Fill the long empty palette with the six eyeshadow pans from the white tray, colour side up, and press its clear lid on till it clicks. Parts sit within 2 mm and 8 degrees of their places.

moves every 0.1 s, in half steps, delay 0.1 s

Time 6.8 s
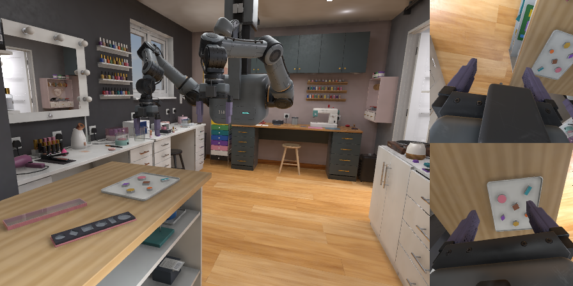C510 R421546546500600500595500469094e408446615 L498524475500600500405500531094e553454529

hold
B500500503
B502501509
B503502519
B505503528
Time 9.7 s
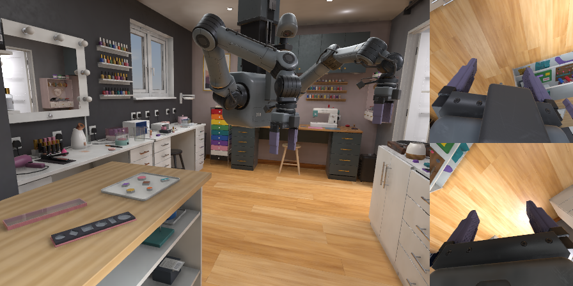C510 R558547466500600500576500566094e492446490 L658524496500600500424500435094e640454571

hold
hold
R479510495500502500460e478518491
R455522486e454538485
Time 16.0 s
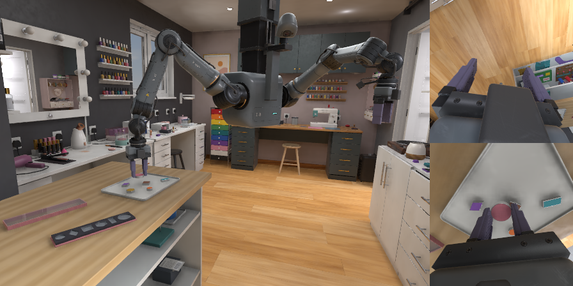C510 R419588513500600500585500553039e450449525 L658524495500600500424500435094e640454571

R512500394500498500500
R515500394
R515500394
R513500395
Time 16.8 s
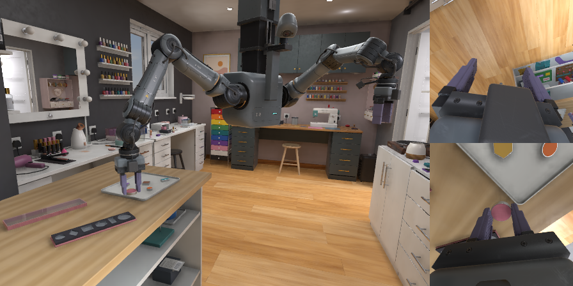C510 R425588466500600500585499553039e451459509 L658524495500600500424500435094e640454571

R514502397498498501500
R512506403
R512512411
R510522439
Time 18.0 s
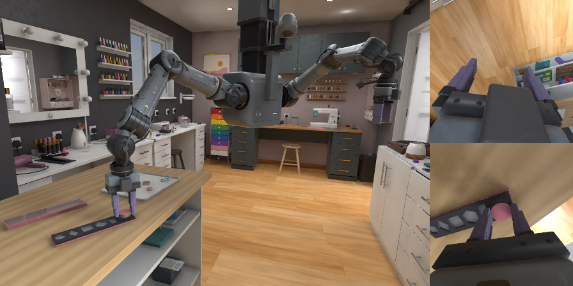C510 R428593440500600500584500554039e453475497 L658524495500600500424500435094e640454571

R499510503
R498508501
R500508500
R500508500500500500506
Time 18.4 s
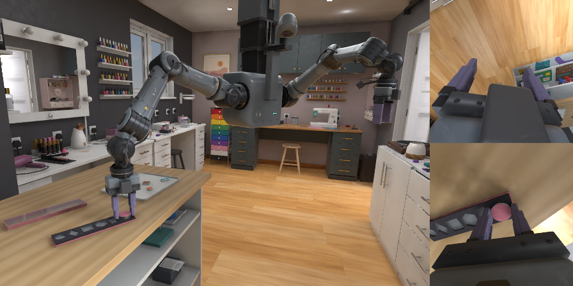C510 R428595440500600500584500554039e452476497 L658524495500600500424500435094e640454571

hold
R500502500
hold
hold
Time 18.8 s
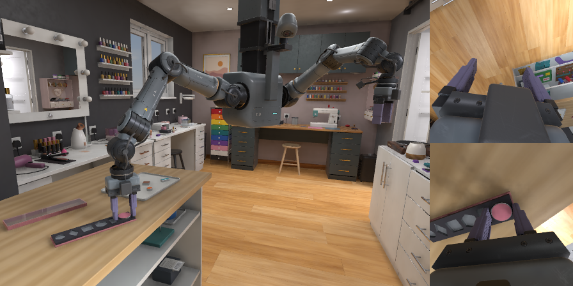C510 R428596440500600500584500554045e452476497 L658524495500600500424500435094e640454571

hold
R500482504e507480501
R497462513500502500500
R490456538
R485464568500504500500
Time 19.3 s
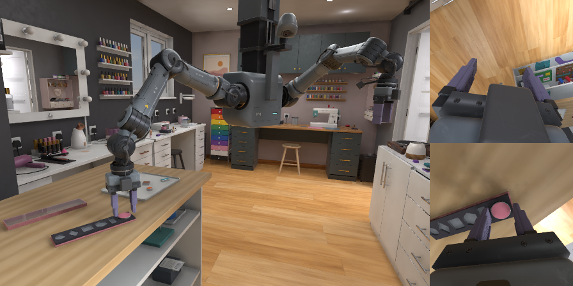C510 R428590442500600500584500554045e453469500 L658524495500600500424500435094e640454571

R479478589
R478490596502504499500
R479496597502506499500
R478498596
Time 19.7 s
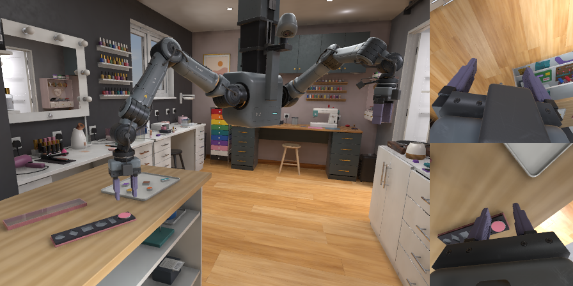C510 R423586462500600500586500551045e451459510 L658524495500600500424500435094e640454571

R477500597500504500500
R478500596500504500500
R480502590500504500500
R482502580500504500500e499486525
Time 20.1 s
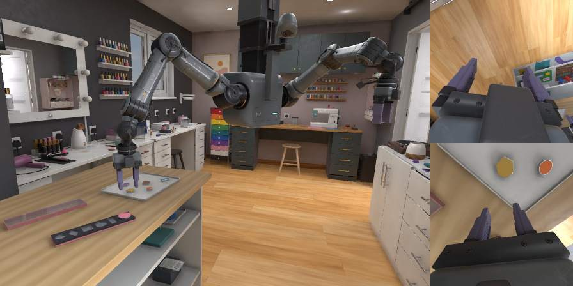C510 R418586483500600500588500548045e450454519 L658524496500600500424500435094e640454571

R486504563502504499500e499492516
R491504540502504499500e496498511
R496502520e498500505
hold
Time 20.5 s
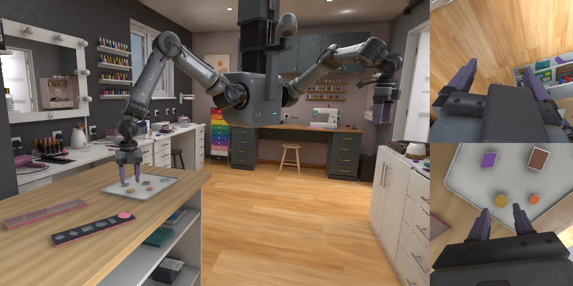C510 R416587495500600500589500545045e449452522 L658524495500600500424500435094e640454571

R500500500500500500500
hold
R500504500
R498522501
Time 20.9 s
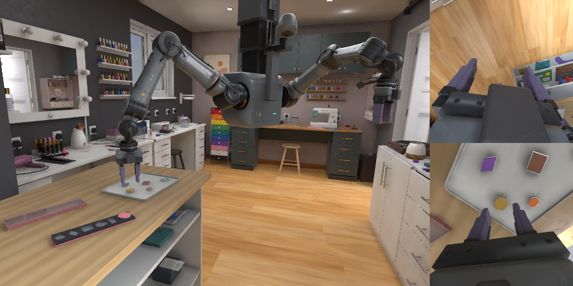C510 R416587495500600500589500545045e449453522 L658524495500600500424500435094e640454571

R498540501
R500542500
R500534500
R500520500
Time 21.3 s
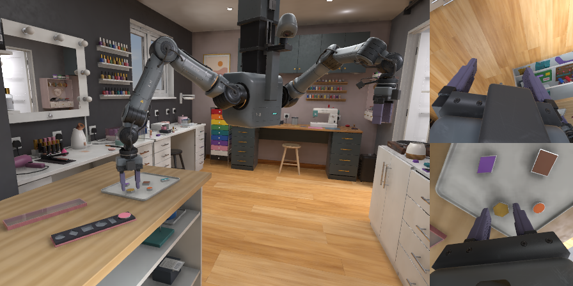C510 R415596496500600500589500545045e446459519 L658524495500600500424500435094e640454571

R500506500
hold
R500500500500498500484
hold
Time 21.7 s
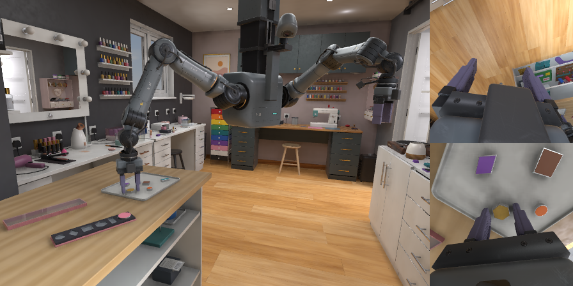C510 R415597496500600500589500546045e446460519 L658524495500600500424500435094e640454571

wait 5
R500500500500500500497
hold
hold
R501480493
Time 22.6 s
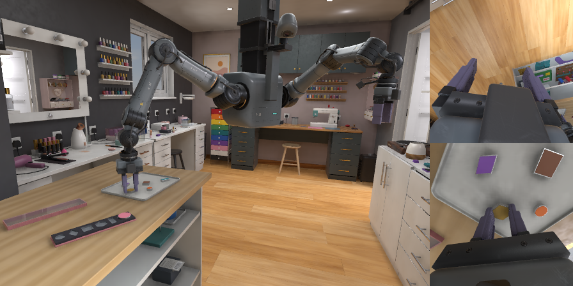C510 R415597496500600500589500546031e446460519 L658524495500600500424500435094e640454571

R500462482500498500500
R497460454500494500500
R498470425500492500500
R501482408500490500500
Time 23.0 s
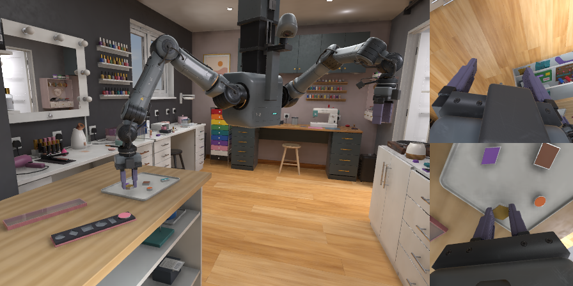C510 R415590488500600500587500549031e449456518 L658524496500600500424500435094e640454571

R500494402500490500500
R499498400500490500507
R499500400500490500500
R499500400498490501500
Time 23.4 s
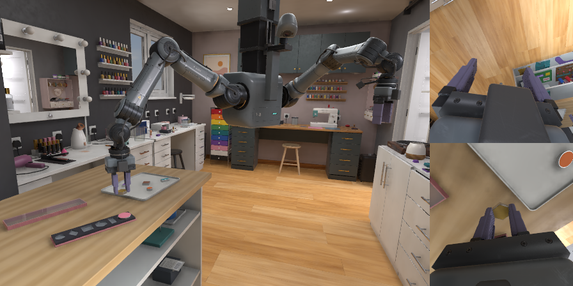C510 R415588466500600501583499555031e450463509 L658524495500600500424500435094e640454571

R499500400498490501500
R499500400500490500500
R498502401500490500500
R498508407498490501500
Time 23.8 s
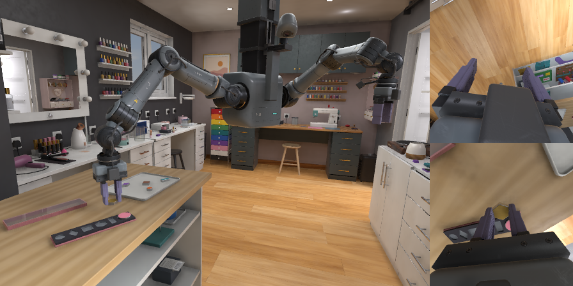C510 R415588444501600500579499562031e452475498 L658524495500600500424500435094e640454571

R499514418499490503500
R501522444499490503500
R499524471500492500500
R499516489
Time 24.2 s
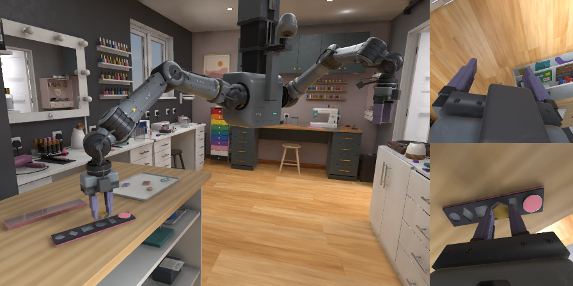C510 R415591429500600500574500567031e456488490 L658524495500600500424500435094e640454571

R500506496
R501500497498500501500
hold
hold
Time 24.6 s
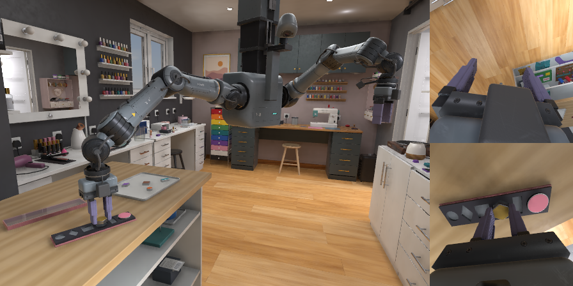C510 R415593428500600500573500568031e456488490 L658524495500600500424500435094e640454571

hold
R502502499
R502506499500502500500
R500510500
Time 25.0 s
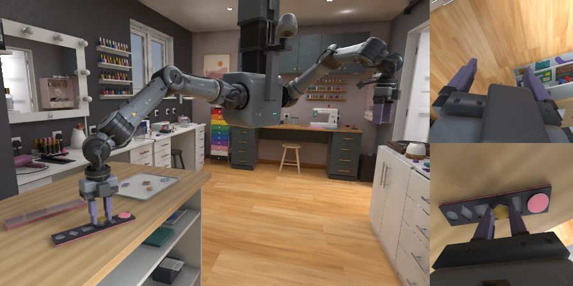C510 R415594428500600500574500568031e456489489 L658524495500600500424500435094e640454571

R500510500
R500508500
R500508500500500500510
R500506500500500500506
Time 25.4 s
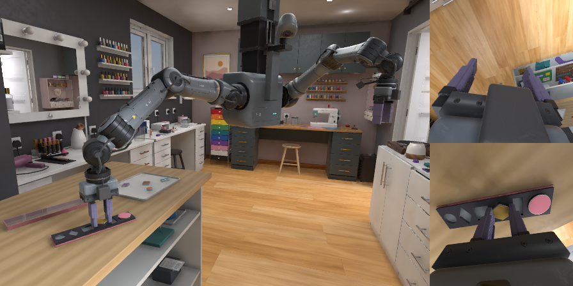C510 R415595428500600500574500567031e456491489 L658524495500600500424500435094e640454571

hold
hold
hold
hold
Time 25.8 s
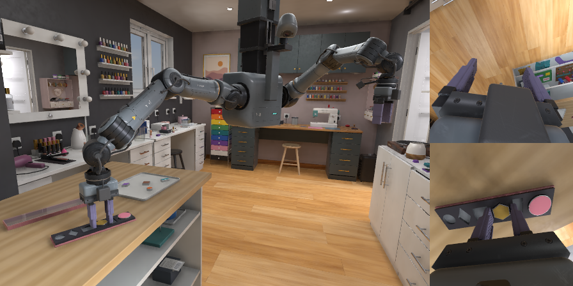C510 R415596428500600500574500567037e456491489 L658524495500600500424500435094e640454571

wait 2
R502478504
R505460511
R511456535e493428526
R517468565500502500515e489414541
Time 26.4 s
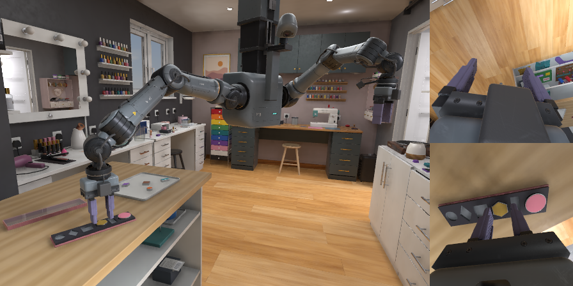C510 R416590430500600500574500568037e455481492 L658524495500600500424500435094e640454571

R520480586500504500500
R526492597
R528496600502502499500
R528498600502502499500
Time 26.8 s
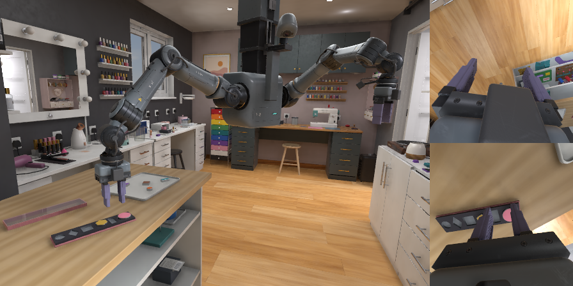C510 R421586449499600499575501566039e452465504 L658524495500600500424500435094e640454571

R529500599501502497500
R529500599501502497500
R528500600502502499500e506456539
R529500599500502500500
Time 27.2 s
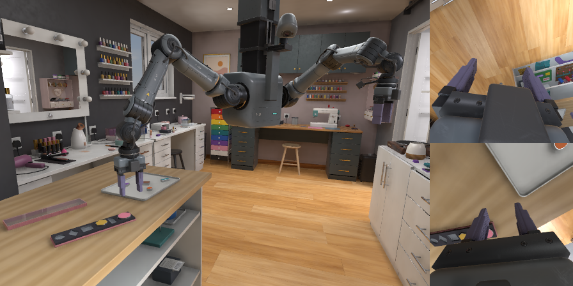C510 R427586472500600500576500565052e452454515 L658524495500600500424500435094e640454571

R528500598500502500500
R528500598502502499500
R528500600502504499500
R528500600
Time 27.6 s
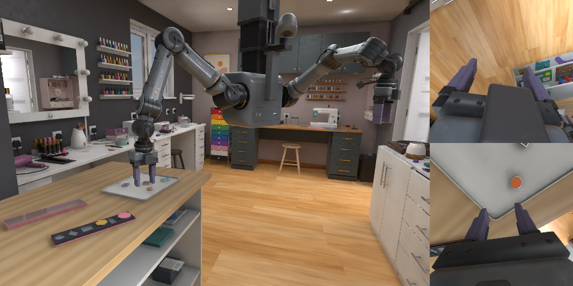C510 R433586494500600500577500563052e453447523 L658524495500600500424500435094e640454571

R528500600500502500500
R528500598
R527500594502502499500e515484504
R526502588e523490466
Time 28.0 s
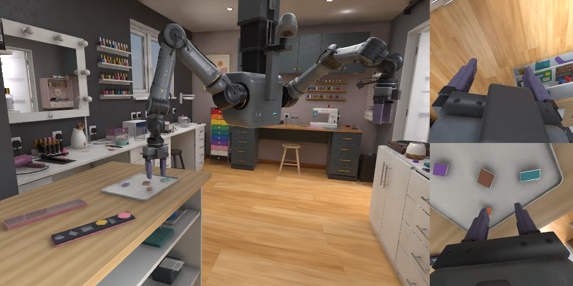C510 R440586516500600500579500562052e455442529 L658524496500600500424500435094e640454571

R520504571500502500500e520500454
R513506549e510510462
R507504528e504510476
R503500510e502504490
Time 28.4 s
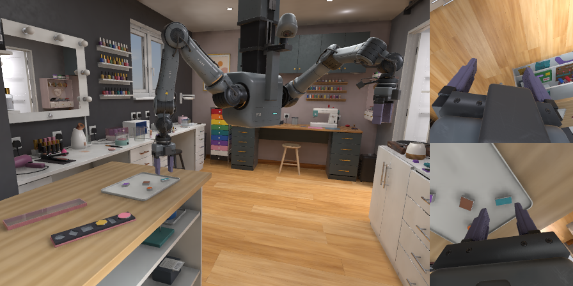C510 R443587530500600500579500561052e458443521 L658524496500600500424500435094e640454571

hold
hold
R498522501
R498542501500502500500
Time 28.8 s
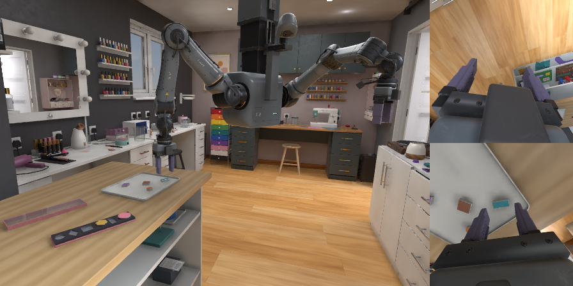C510 R444588530500600500579500561052e457445520 L658524495500600500424500435094e640454571

R500544500
R500534500500500500500
R500520500
hold
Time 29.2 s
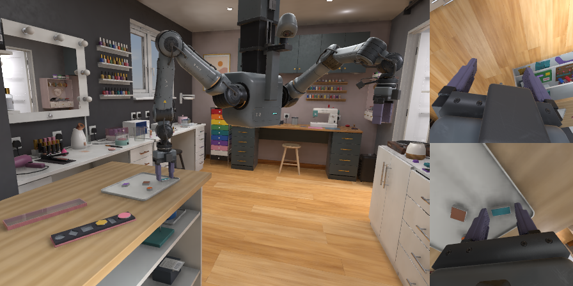C510 R444596530500600500580500560052e451453517 L658524495500600500424500435094e640454571

hold
R499498498500500500483
hold
R500500500
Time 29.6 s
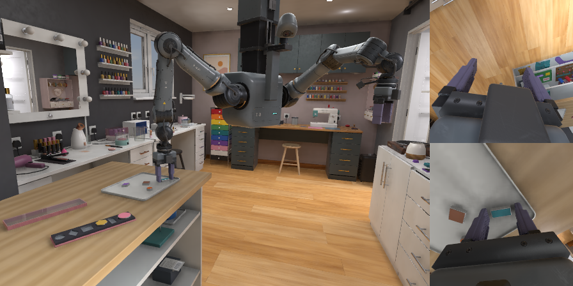C510 R443596530500600500580500561052e452452517 L658524495500600500424500435094e640454571

hold
hold
hold
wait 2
R499480494500496500500
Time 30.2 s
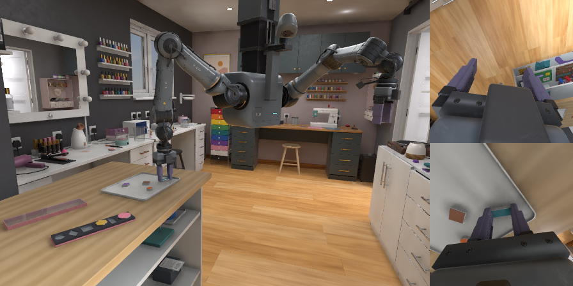C510 R443597530500600500580500561037e452452517 L658524495500600500424500435094e640454571

R496460482500492500500
R490460458500480500500
R486472440500468500500
R482484428500464500500
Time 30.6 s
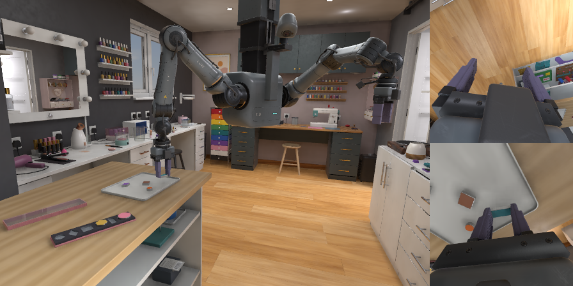C510 R441589522500600500570500572037e458445518 L658524495500600500424500435094e640454571

R482494424500464500500
R482498424500464500500
R483500426500466500500
R483500426500466500500
